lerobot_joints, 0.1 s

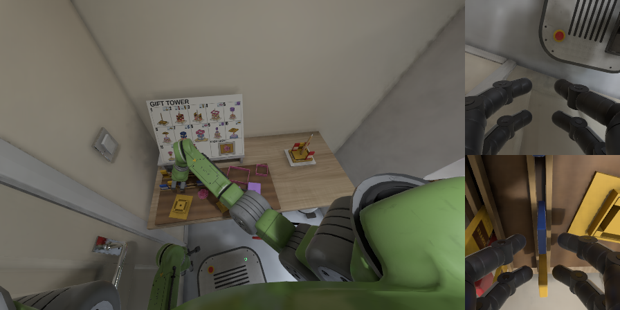R joints -33 3 59 40 163 105 8, 495 158 919, 5 37 -93, -99 12 0, 30, tips 18 -23 147, 18 23 147, -18 18 147, -18 -18 146. L joints -4 -53 32 89 23 -82 39, 196 191 678, 0 0 -100, -98 -20 0, 21, tips 18 18 146, 18 -18 147, -18 -18 147, -18 18 147. Torso joints 758. Base. Head -14 53. Camera 103 -17 1596, 58 -14 -80, -24 -97 0
{"right_j1.pos": -33.1, "right_j2.pos": 3.0, "right_j3.pos": 58.8, "right_j4.pos": 39.7, "right_j5.pos": 163.2, "right_j6.pos": 105.3, "right_j7.pos": 7.8, "right_grip.pos": 24, "right_thumb_x.pos": 18.4, "right_thumb_y.pos": -23.2, "right_thumb_z.pos": 146.7, "right_index_x.pos": 18.4, "right_index_y.pos": 22.6, "right_index_z.pos": 146.7, "right_middle_x.pos": -18.4, "right_middle_y.pos": 17.6, "right_middle_z.pos": 146.8, "right_ring_x.pos": -18.4, "right_ring_y.pos": -18.3, "right_ring_z.pos": 146.4, "left_j1.pos": -3.8, "left_j2.pos": -52.6, "left_j3.pos": 32.4, "left_j4.pos": 89.4, "left_j5.pos": 23.3, "left_j6.pos": -81.8, "left_j7.pos": 38.7, "left_grip.pos": 16, "left_thumb_x.pos": 18.4, "left_thumb_y.pos": 18.4, "left_thumb_z.pos": 146.4, "left_index_x.pos": 18.4, "left_index_y.pos": -18.1, "left_index_z.pos": 146.8, "left_middle_x.pos": -18.4, "left_middle_y.pos": -18.1, "left_middle_z.pos": 146.8, "left_ring_x.pos": -18.4, "left_ring_y.pos": 18.0, "left_ring_z.pos": 146.6, "t1.pos": 757.7, "forward.pos": 0.0, "left.pos": 0.0, "turn_left.pos": 0.0, "pan.pos": -13.9, "tilt.pos": 53.3}

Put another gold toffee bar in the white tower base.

{"right_j1.pos": -33.1, "right_j2.pos": 2.9, "right_j3.pos": 58.2, "right_j4.pos": 39.8, "right_j5.pos": 163.6, "right_j6.pos": 104.4, "right_j7.pos": 8.1, "right_grip.pos": 24, "right_thumb_x.pos": 18.4, "right_thumb_y.pos": -23.5, "right_thumb_z.pos": 146.9, "right_index_x.pos": 18.4, "right_index_y.pos": 23.2, "right_index_z.pos": 147.0, "right_middle_x.pos": -18.4, "right_middle_y.pos": 18.4, "right_middle_z.pos": 146.0, "right_ring_x.pos": -18.4, "right_ring_y.pos": -18.4, "right_ring_z.pos": 146.3, "left_j1.pos": -3.8, "left_j2.pos": -52.6, "left_j3.pos": 32.4, "left_j4.pos": 89.4, "left_j5.pos": 23.3, "left_j6.pos": -81.8, "left_j7.pos": 38.7, "left_grip.pos": 16, "left_thumb_x.pos": 18.4, "left_thumb_y.pos": 18.3, "left_thumb_z.pos": 146.4, "left_index_x.pos": 18.4, "left_index_y.pos": -17.7, "left_index_z.pos": 146.9, "left_middle_x.pos": -18.4, "left_middle_y.pos": -17.7, "left_middle_z.pos": 146.9, "left_ring_x.pos": -18.4, "left_ring_y.pos": 17.7, "left_ring_z.pos": 146.9, "t1.pos": 757.7, "forward.pos": 0.0, "left.pos": 0.1, "turn_left.pos": 0.0, "pan.pos": -13.9, "tilt.pos": 53.3}
